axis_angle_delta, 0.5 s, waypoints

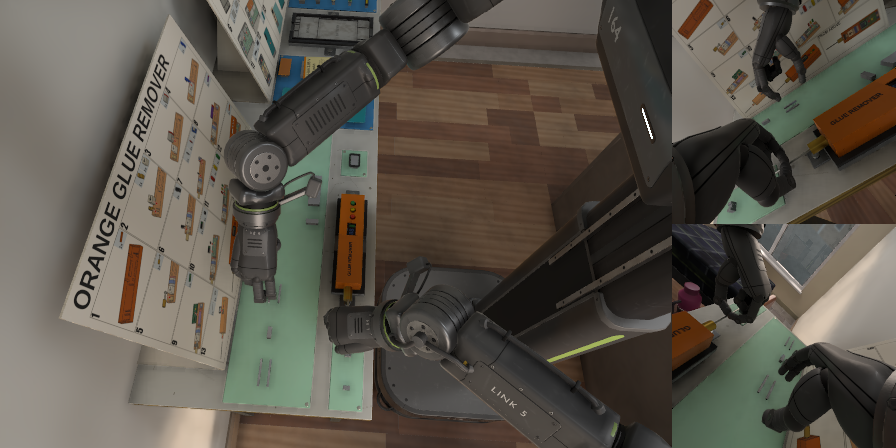R 472 72 42, 0 0 -100, 1 100 0, 45, tips 12 10 104, 19 69 105, 5 68 105, -8 34 56, -18 33 50. L 346 132 15, 1 -16 -99, -100 -8 0, 0, tips 14 -33 91, 16 -43 92, 5 -38 53, -9 -36 47, -18 -35 43. Base. Camera 369 298 687, 1 -45 -89, -100 -6 2

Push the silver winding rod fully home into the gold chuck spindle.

right position: 0.0 0.0 0.0; gripper: 4.6; thumb: 0.0 0.0 0.0; index: 0.0 0.0 0.0; middle: 0.0 0.0 0.0; ring: 0.0 0.0 0.0; little: -0.1 0.0 0.0
left position: 0.1 -0.9 -0.1; rotation: 0.99 0.07 -0.13 0.1; thumb: 0.4 -1.9 -1.5; index: 0.5 1.8 -1.6; middle: 0.0 0.0 0.1; ring: 0.0 0.0 0.0; little: 0.0 0.0 0.0
base: 0.0 0.0 0.0
